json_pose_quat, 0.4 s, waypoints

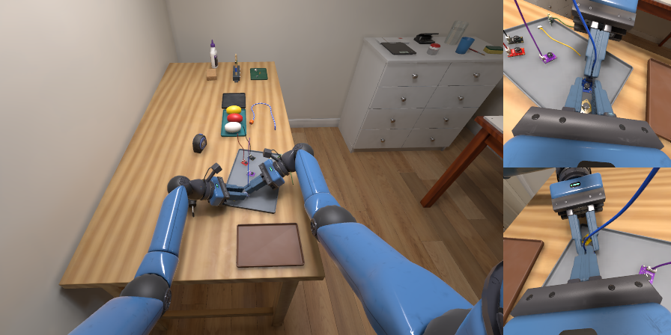R 648 -105 38, -11 85 -52, 99 13 1, 1. L 646 -75 23, 14 -85 -50, -99 -17 0, 21. Camera 109 -15 708, 69 -13 -72, -18 -98 0
{"right": {"position": [0.648, -0.105, 0.038], "rotation": [0.364, -0.572, -0.658, -0.327], "gripper": 0.001}, "left": {"position": [0.646, -0.075, 0.023], "rotation": [0.323, 0.661, -0.559, 0.382], "gripper": 0.021}}

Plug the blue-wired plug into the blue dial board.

{"right": {"position": [0.647, -0.105, 0.031], "rotation": [0.364, -0.574, -0.658, -0.324], "gripper": 0.000}, "left": {"rotation": [0.324, 0.661, -0.560, 0.381], "gripper": 0.000}}
